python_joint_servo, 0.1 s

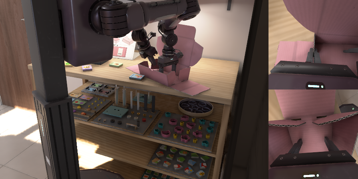R joints 97 10 -117 80 -65 11 69, 509 -34 15, 0 0 -100, -100 -2 0, 79. L joints 104 30 -122 109 -55 -27 -14, 537 115 50, 52 1 -85, 2 -100 0, 3. Torso joints 729. Base. Camera -398 -963 506, 54 74 -40, 80 -59 0
right.servo_j([1.698, 0.180, -2.044, 1.397, -1.142, 0.200, 1.206])
right.gripper.move(0.079)
left.servo_j([1.808, 0.521, -2.130, 1.897, -0.963, -0.477, -0.248])
left.gripper.move(0.003)
torso.move(0.729)
base.move(0.000, 0.000, 0.000)

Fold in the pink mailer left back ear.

right.servo_j([1.721, 0.217, -2.033, 1.433, -1.160, 0.203, 1.209])
right.gripper.move(0.045)
left.servo_j([1.791, 0.518, -2.139, 1.893, -0.944, -0.483, -0.260])
left.gripper.move(0.005)
torso.move(0.728)
